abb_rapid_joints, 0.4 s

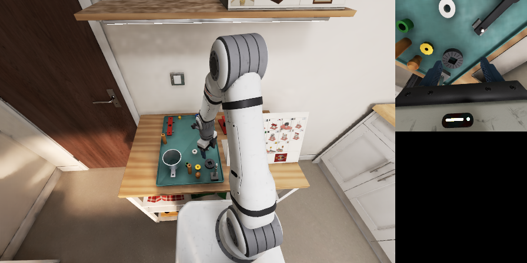R joints -13 32 127 -11 28 -26, 441 69 946, -10 -12 -99, 76 -65 0, 76. Torso joints 610. Base. Head -2 50. Camera 1 147 1638, 65 -2 -76, -4 -100 0
MoveAbsJ [-13.4,32.2,126.7,-11.4,28.5,-25.8], vmax, fine, tool0;
g_MoveTo 75.9;
Set_torso [610.1];
Set_base [0.0,0.0,0.0];
Set_head [-2.1,49.7];

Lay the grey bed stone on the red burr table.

MoveAbsJ [-13.9,35.3,131.8,-14.7,21.9,-17.7], vmax, fine, tool0;
